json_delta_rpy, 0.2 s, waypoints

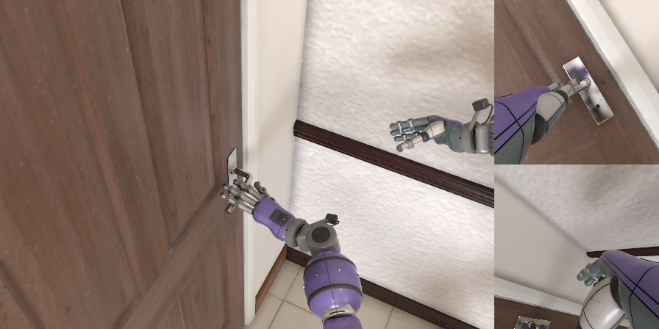R 493 -240 1202, 82 46 -33, 31 -85 -42, 96, tips 15 -12 123, 21 106 124, 4 106 125, -13 107 122. L 758 -69 954, 61 -15 -78, -78 6 -63, 28, tips 56 -104 74, 31 -141 98, 5 -153 103, -18 -145 97. Camera 391 668 2104, 30 -58 -76, -89 -46 0

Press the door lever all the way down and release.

{"right": {"position": {"x": 0.2, "y": 0.3, "z": -0.1}}, "left": {"position": {"x": -4.6, "y": 9.0, "z": 30.0}, "rotation": {"roll": 1.6, "pitch": 0.3, "yaw": -0.1}, "thumb": {"thumb_x": -0.1, "thumb_y": -0.1, "thumb_z": -0.1}, "index": {"index_x": -1.6, "index_y": 0.9, "index_z": 1.5}, "middle": {"middle_x": -0.8, "middle_y": 0.3, "middle_z": -0.1}, "ring": {"ring_x": 0.3, "ring_y": 0.8, "ring_z": 0.7}}}
